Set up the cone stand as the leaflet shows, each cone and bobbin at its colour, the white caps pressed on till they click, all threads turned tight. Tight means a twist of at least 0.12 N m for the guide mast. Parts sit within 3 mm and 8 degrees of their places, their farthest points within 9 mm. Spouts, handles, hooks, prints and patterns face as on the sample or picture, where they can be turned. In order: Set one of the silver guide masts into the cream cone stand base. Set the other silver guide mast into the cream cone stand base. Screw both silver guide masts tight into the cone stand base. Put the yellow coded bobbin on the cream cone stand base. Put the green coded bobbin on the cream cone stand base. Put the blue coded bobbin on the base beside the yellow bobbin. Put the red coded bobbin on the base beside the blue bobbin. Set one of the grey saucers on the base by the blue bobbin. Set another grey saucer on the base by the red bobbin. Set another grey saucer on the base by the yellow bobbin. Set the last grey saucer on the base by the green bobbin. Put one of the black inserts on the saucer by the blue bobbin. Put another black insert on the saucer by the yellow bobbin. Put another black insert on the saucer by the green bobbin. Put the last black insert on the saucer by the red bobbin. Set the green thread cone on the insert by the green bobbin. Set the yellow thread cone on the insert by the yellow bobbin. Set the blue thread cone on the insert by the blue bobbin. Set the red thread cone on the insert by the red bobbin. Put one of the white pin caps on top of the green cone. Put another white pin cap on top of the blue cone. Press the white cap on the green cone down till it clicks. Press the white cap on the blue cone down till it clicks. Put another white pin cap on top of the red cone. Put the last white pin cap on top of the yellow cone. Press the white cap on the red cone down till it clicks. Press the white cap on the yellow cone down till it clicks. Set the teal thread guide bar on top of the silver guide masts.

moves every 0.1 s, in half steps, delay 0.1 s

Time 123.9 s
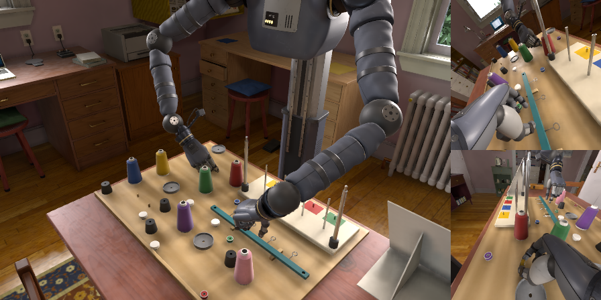C531 R490676513550584520537500407003t515535624i515562625m506544569r490540561l479540555e440578574 L520668425508599509575500433018t515476624i515430625m506456574r490460566l479461560e594592437

R490496497491500524500
R490498497489500530500m500500497r500501498l500501498
R492500493488500534500
R490500491485500535500
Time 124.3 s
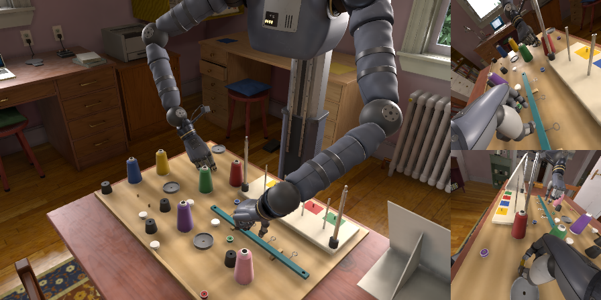C531 R488675512535592514537500407003t515535624i515562625m506544566r491540558l479540553e436572573 L520668425508599509575500433018t515476624i515430625m506456574r490460566l479461560e594592437

R487500494485500535500m500501498r499501499l500501499e478442406
R483500495487500536500e491460426
R484504499487500536500e499482454
R485504500487500536500r500501499e502498478
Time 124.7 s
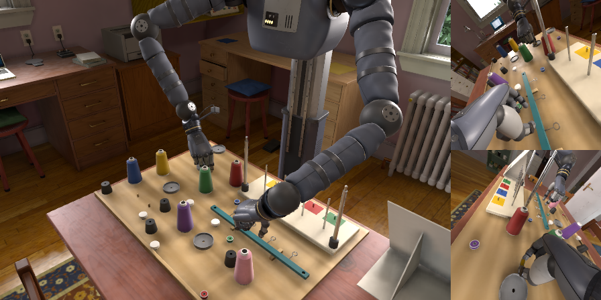C531 R485674510511599504537500407004t515535624i515562625m506545563r490541557l478541551e432562556 L520669425508599509575500433018t515476624i515430625m506456574r490460566l479461560e594592437

R488504498487500536500e504512499
R489504497487500536500e508522515
R489504495487500538500e511532526
R489504495485500535500e513536533
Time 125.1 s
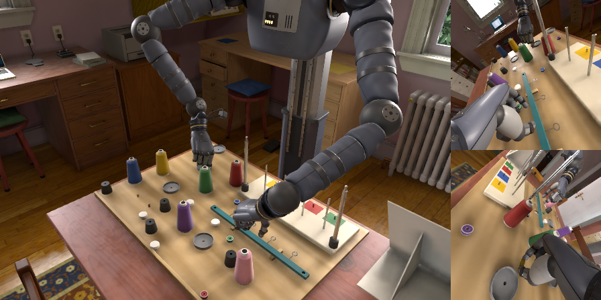C531 R481675509484599494537500407004t515535624i515562625m506545563r490542556l478542551e433565555 L520668425508599509575500433018t515476624i515430625m506456574r490460566l479461560e594592437

R489504495485500535500e516540538
R487504494485500535500e520542539
R487506496487500536500e523544540
R487506496485500535500e528546540
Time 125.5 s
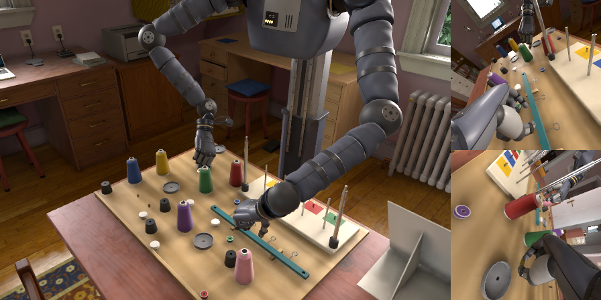C531 R477675507459590484537500407004t515535624i515562625m506545563r490542556l478542551e437574562 L520668425508599509575500433018t515476624i515430625m506456574r490460566l479461560e594592437

R487506494485500535500e530546538
R487506494485500535500e533544535
R487506496487500536500e532538518
R487506496487500536500
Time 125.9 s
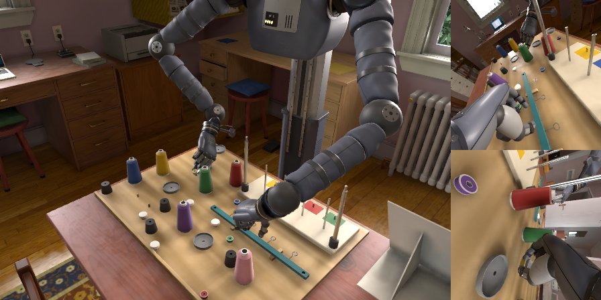C531 R473675506438574476536500407004t515535624i515562625m506545563r490542556l478542551e443584570 L520668425508599509575500433018t515476624i515430625m506456574r490460566l479461560e594592437

R490506493487498530500
R493508496491498522500
R496512499494500513500
R498514499
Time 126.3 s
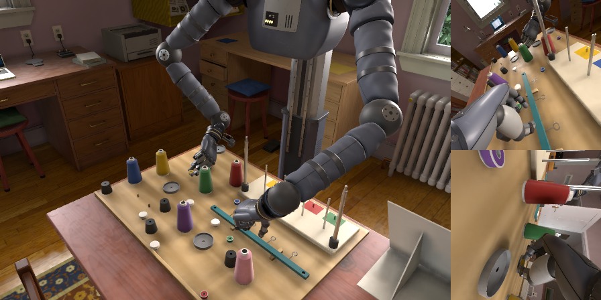C531 R470675505423556469537500407004t515535624i515562625m506545563r490542556l478542551e449590569 L520668425508599509575500433018t515476624i515430625m506456574r490460566l479461560e594592437

R500510500
hold
hold
R500506500497500503500
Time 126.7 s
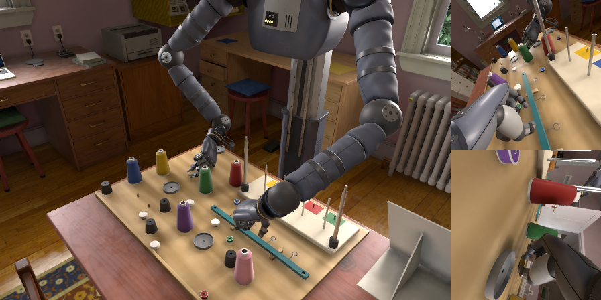C531 R470677505422554469537500407004t515535624i515562625m506545563r490542556l478542551e450591569 L520668425508599509575500433018t515476624i515430625m506456574r490460566l479461560e594592437

R500508500493500504500
R501512502491500503500
R501512502490500505500
R502512501
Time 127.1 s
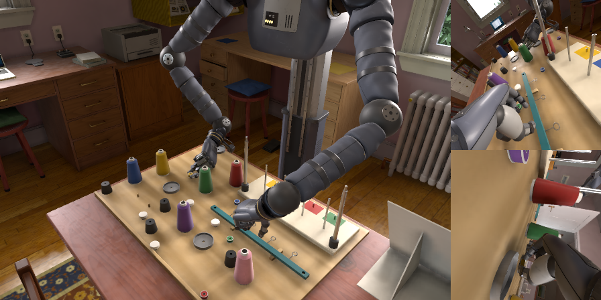C531 R470678505421551467537496407004t515535624i515562625m506545563r490542556l478542551e452593569 L520668425508599509575500433018t515476624i515430625m506456574r490460566l479461560e594592437

R500510500t500509497i501491497
R500508500t500503499i500497499
R500506500t500499500i500501500
R500504500t500498500i500502500
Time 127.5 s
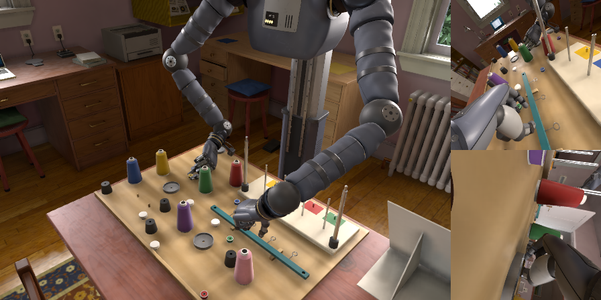C531 R470679505420549465537495407004t515534624i515562625m506545563r490542556l478542551e454595569 L520668425508599509575500433018t515476624i515430625m506456574r490460566l479461560e594592437

Rt500497500i500503500
Rt500496500i500504500
Rt500491500i500506500m500499505r500500503l500499501
Rm500498507r500499504l500498505
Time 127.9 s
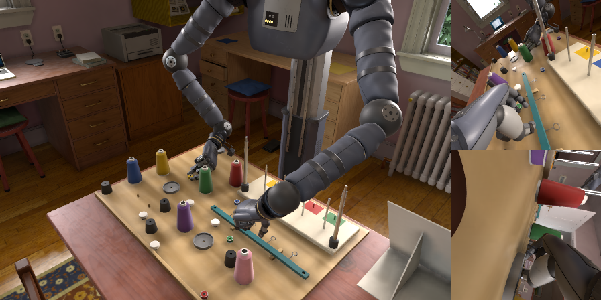C531 R470679505420549465537495407009t515531624i515566625m506545563r490542556l478542551e454595569 L520668425508599509575500433018t515476624i515430625m506456574r490460566l479461560e594592437

Rm500498507r500498507l500499504
R500500500m500500506l500499503
R500490500m500501504r500499505l500500502
R500482500501502498500m500500502r500500502
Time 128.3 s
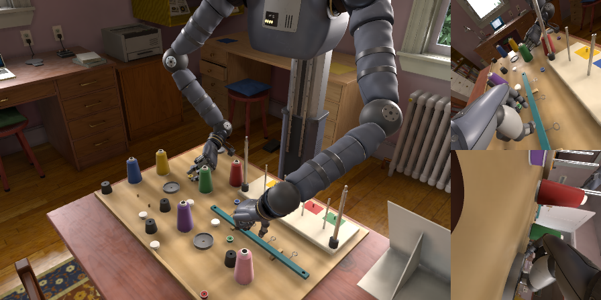C531 R470679505420549465537495407018t515523624i515571625m506542571r490540563l478540555e454595569 L520668425508599509575500433018t515476624i515430625m506456574r490460566l479461560e594592437

R500484500502506492500m500501502r500500502l501500502
R499490498505510485500
R497494495509516476500l500500502e479482500
R497494497511518472500l500500502
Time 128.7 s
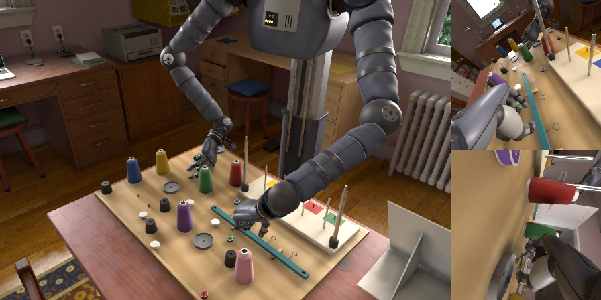C531 R470676505422554470533494406019t515523624i515571625m506544574r490540566l479540558e451592570 L520668425508599509575500433018t515476624i515430625m506456574r490460566l479461560e594592437

R499494498509520469500
R497492497507520469500
R497492497507520469500
R497494497505520468500
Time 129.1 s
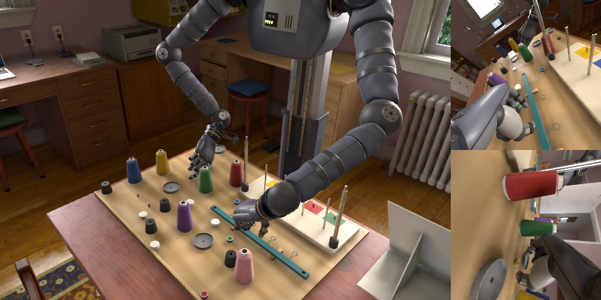C531 R470675505433572485518496402019t515523624i515571625m506544574r490540566l478539560e447588571 L520668425508599509575500433018t515476624i515430625m506456574r490460566l479461560e594592437

R497494497503520468500
R497494497503520468500
R494494498503520468500
R494494498502520467500
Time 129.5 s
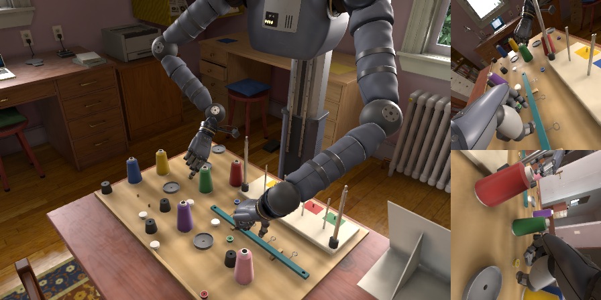C531 R470674504450587497502497400019t515523624i515571625m506544574r490540566l478539560e444584573 L520668425508599509575500433018t515476624i515430625m506456574r490460566l479461560e594592437

R494494500499520468500
R494496498498518470500
R494498498498512479500
R501500496496508484500e486480490
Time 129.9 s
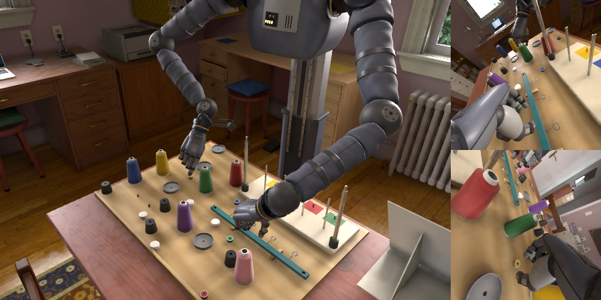C531 R470673504472596503487499401019t515523624i515571625m506544574r490540566l478539560e441580576 L520668425508599509575500433018t515476624i515430625m506456574r490460566l479461560e594592437

R509502497498506487500e470460439
R501502498499506489500e459438400
R491500502500506492500e467436400
R489500503499508489500e479446425
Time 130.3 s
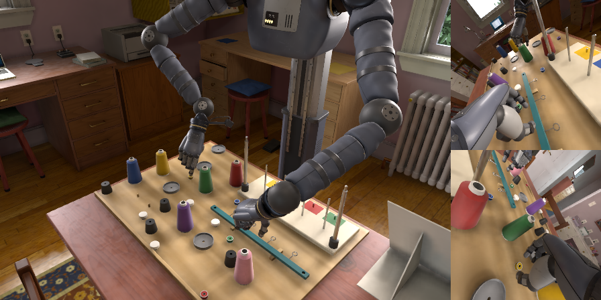C531 R471672504482598502482498402019t515523624i515571625m506544574r490540566l478539560e436573565 L520668425508599509575500433018t515476624i515430625m506456574r490460566l479461560e594592437

R491498503497512482500e486464471
R491498502496514478500i500501500e490484518
R494500500497512480500t500505499i500496499m500500499r500500499l501500499e494494536
R494502500498508487500t501500500i499501500m500499500r500501500l501500500
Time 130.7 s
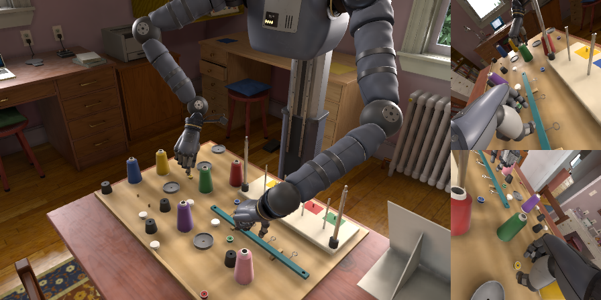C531 R469672504494600501474499403019t515523624i515571625m506544574r490540566l478539560e433565558 L520668425508599509575500433018t515476624i515430625m506456574r490460566l479461560e594592437

Rt500504500i500497500m500500499r500500499
Rt501507499i501493499m500500497r500500497l500500498
Rt501512498i502488498m500500497r500500497
Rt500496501i500503501m500500502r500500501l500499501
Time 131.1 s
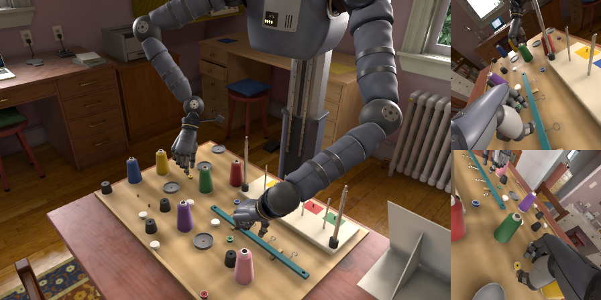C531 R468672504500600500470500405013t515528624i516568625m506544573r490540565l479540559e432565561 L520668425508599509575500433018t515476624i515430625m506456574r490460566l479461560e594592437

Rm500500502l500500502
Rm500500502l500500502
R501510498i499502500m500500501e503510509
R502522499e509522517
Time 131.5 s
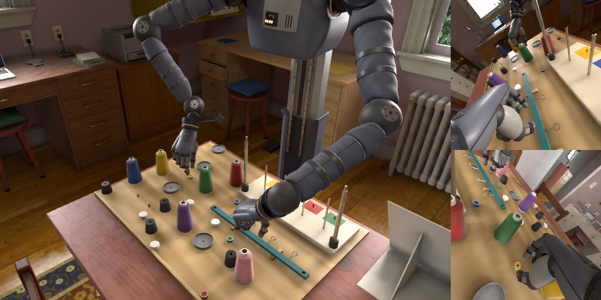C531 R468672504500600500470500404017t515525625i516570626m506543573r490540566l479539560e432565561 L520668425508599509575500433018t515476624i515430625m506456574r490460566l479461560e594592437

R500530500500502500500e512526514
R498530499t500503500i500499500
R500524500t500507500i500495500
R502516501
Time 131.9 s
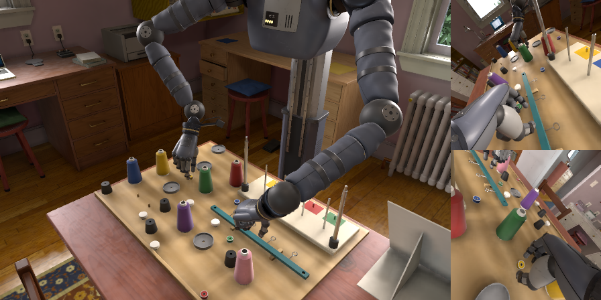C531 R469677504500600500470500405017t515524625i515570625m506543574r490540566l479539560e435570563 L520668425508599509575500433018t515476624i515430625m506456574r490460566l479461560e594591437

R501508498t500506500i500495500
R501504498t500505500i500495500
Rt500505500i500495500
Rt500506500i501494500
